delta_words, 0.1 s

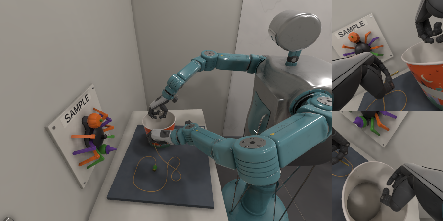R -77 524 736, 2 100 -9, -99 3 13, 3, tips 17 34 107, 18 60 108, 6 44 74. L -98 551 587, -42 84 34, 89 46 -3, 0, tips 18 -39 106, 20 -52 108, 7 -44 65. Base. Camera 686, -4 54 84, 100 7 0

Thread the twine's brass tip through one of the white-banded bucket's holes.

R near 1 close 1t500500500i500500500m500499500 L up 1 away 2 tipaway 1 cw 1t500498499i500502499m500500500
